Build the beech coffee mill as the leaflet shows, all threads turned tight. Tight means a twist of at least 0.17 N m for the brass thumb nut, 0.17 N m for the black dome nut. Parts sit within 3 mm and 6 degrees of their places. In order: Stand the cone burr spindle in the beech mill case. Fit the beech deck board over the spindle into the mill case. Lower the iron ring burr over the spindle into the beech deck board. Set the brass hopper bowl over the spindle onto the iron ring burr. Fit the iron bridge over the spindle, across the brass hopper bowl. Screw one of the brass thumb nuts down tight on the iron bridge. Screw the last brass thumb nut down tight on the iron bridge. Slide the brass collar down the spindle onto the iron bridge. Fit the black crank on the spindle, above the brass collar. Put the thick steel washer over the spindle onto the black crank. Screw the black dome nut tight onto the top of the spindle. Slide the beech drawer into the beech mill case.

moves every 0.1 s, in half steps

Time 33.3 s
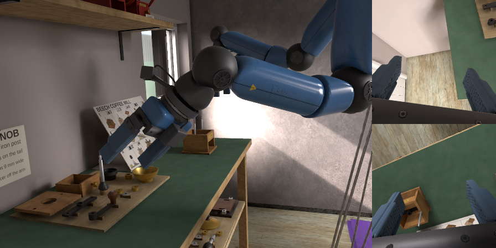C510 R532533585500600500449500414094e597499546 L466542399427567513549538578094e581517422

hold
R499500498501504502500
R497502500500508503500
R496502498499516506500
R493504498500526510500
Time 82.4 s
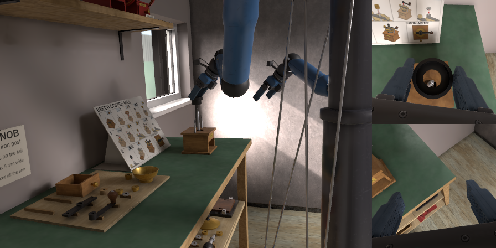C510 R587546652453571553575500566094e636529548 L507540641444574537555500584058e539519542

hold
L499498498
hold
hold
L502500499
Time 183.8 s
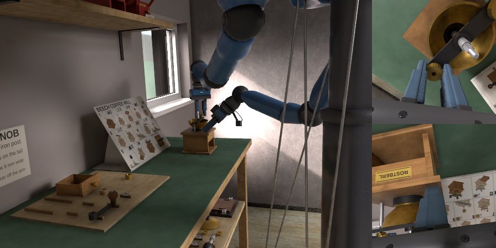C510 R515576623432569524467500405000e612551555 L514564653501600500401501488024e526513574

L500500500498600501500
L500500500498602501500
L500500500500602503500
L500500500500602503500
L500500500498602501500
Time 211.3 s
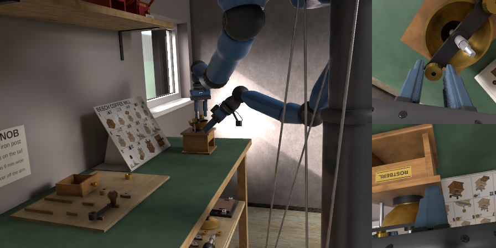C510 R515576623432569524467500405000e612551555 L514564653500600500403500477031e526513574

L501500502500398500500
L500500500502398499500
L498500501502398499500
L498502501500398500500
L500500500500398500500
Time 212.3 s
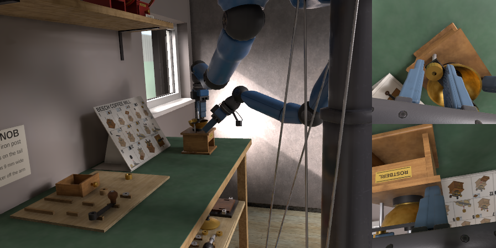C510 R515576623432569524467500405000e612551555 L514564653500600501538501407031e527514574

hold
L500502500500500500469
hold
hold
L498500501
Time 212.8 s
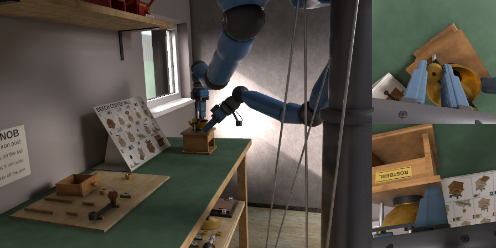C510 R515576623432569524467500405000e612551555 L514564653500600501539501408023e527514574

hold
hold
L498500501500508500500
L498500501500544500500
L498500501498580501500
L498500501498596501500
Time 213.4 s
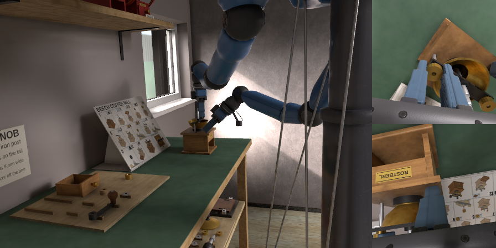C510 R515576623432569524467500405000e612551555 L514564653500600501499501400023e526514574

L498500501500600500500
L498500501500602500500
L498500501498602501500
L498500501498600501500
L500500500500600500500
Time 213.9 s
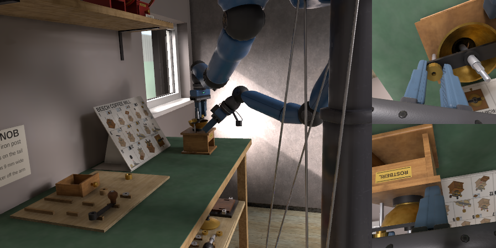C510 R515576623432569524467500405000e612551555 L514564653501600500419501442023e526513574

L500500500500602500500
L500500500498602501500
L500500500498602501500
L498500501500602500500
L498500501500602500500
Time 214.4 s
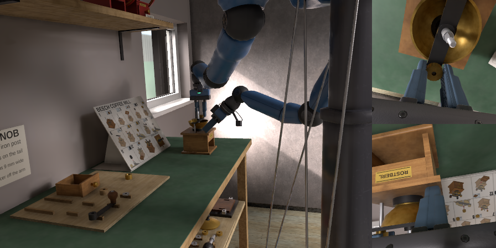C510 R515576623432569524467500405000e612551555 L514565653500600500405500532024e526513574

L500500500498594501500
L500500500498558501500
L500500500500520500500
hold
hold
L500500500500502500511
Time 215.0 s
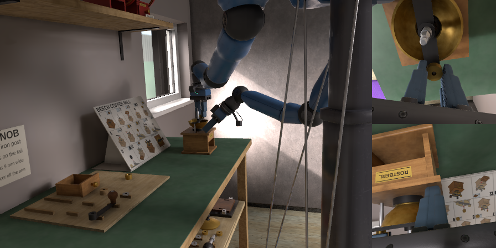C510 R515576623432569524467500405000e612551555 L514565653500600499422500562023e527512574

hold
hold
hold
hold
hold
R518484493 L498476504503502500500
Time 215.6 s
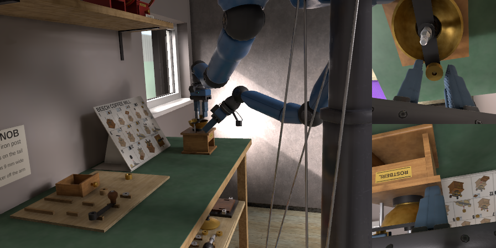C510 R515576623432569524467500405000e612551555 L514564653500600499422500563034e527513574

R532460489500500497500 L496452508507504502500
R531448490509494498500 L487448516517508504500
R528456493517488496500 L477458519526512507500
R523466497525486492500 L463466515530516509500
R521476501531484490500 L453472505530516509508
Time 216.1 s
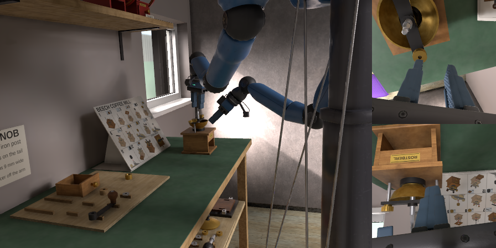C510 R523565621432569527474512404000e615554552 L509553657496598518429485569034e525518571

R524484504531482487500 L444474494530516511500
R528488506530482486500 L442474486528516516500
R531490506530482486500 L437474477526516520500
R535494505529482484500 L432474471525516521500
R538498505529484482500 L424474461522514523500
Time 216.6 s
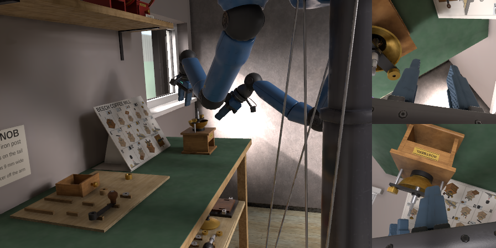C510 R531562622436569535495542409000e619556550 L492546652486589544445456571042e520532559

R536500506529484482500 L418476451519514526500
R538502505528482480500 L416480442516512529500
R538500505528482480500 L415484438513510528500
R539500504528484480500 L419488432510508528500
R539500504526484478500 L420492428506506526500
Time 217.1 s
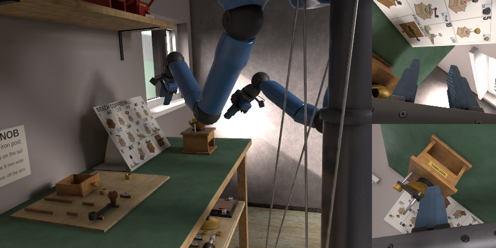C510 R542562624443569544519563425000e624558546 L468540636471575559467434568042e515543544

R542500504523484478500 L423498426502502524500
R542500504523484478500 L425504424499502524500
R542500504524484475500 L427508423496502524500
R542500504522484474500 L430510421493500524500
R544498503522484474500 L431514417492498522500
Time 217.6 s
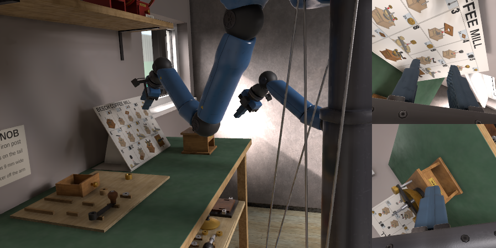C510 R553562625451571551545571445000e628560542 L448541615456568559485430570042e512550530

R545500502521484475500 L434518417491498520500
R547498503521484475500 L437522414488498517500
R547498503521484472500 L440524415487496516500
R548500502520484471500 L442528413486496514500
R548500502518484472500 L443530412486496514500
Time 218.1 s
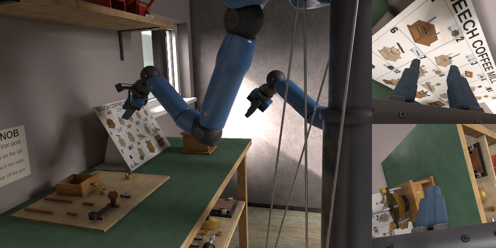C510 R566562625461571559570564468000e633561538 L430548591444565551494436577042e512555518

R550498501517486470500 L448532411485496513500
R551498499516486469500 L449532410483496511500
R551498499514484470500 L448530408482496510500
R551498499514484470500 L449528407482494510500
R553498498515486467500 L449526407484494508500
